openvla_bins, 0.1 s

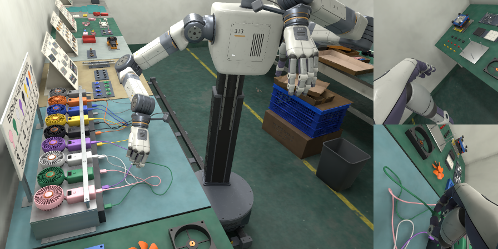R -185 148 1025, -37 86 36, 34 48 -81, 2, tips 18 33 107, 18 56 109, 7 44 63, -10 43 55, -22 42 51. L 262 -115 747, -5 84 54, -4 -54 84, 96, tips 15 12 123, 21 -106 124, 4 -106 125, -13 -107 122, -28 -104 102. Base. Camera 791, 5 -84 -54

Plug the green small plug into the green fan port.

113 130 124 127 127 128 0 128 128 128 128 128 128 128 128 128 128 128 128 128 128 128 128 128 128 128 128 128 255 128 128 128 128 128 128 128 128 128 128 128 128 128 128 128 128 128 128
